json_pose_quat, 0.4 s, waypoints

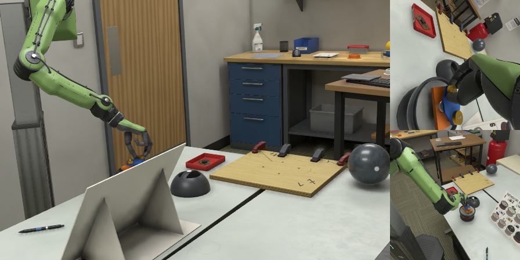R 307 -460 884, 8 -30 -95, 100 4 7, 19, tips 17 30 125, 24 63 125, 6 63 126, -10 40 66. Base. Camera 133 -2298 1446, 20 95 -25, 97 -22 -5
{"arm": {"position": [0.307, -0.460, 0.884], "rotation": [0.135, 0.688, 0.709, -0.082], "gripper": 0.019, "thumb": [0.017, 0.030, 0.125], "index": [0.024, 0.063, 0.125], "middle": [0.006, 0.063, 0.126], "ring": [-0.010, 0.040, 0.066]}, "base": [0.000, 0.000, 0.000]}

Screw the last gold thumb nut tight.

{"arm": {"position": [0.308, -0.464, 0.883], "rotation": [0.045, 0.855, 0.516, -0.024], "gripper": 0.001, "thumb": [0.016, 0.050, 0.118], "index": [0.023, 0.054, 0.122], "middle": [0.006, 0.052, 0.121], "ring": [-0.010, 0.040, 0.061]}}
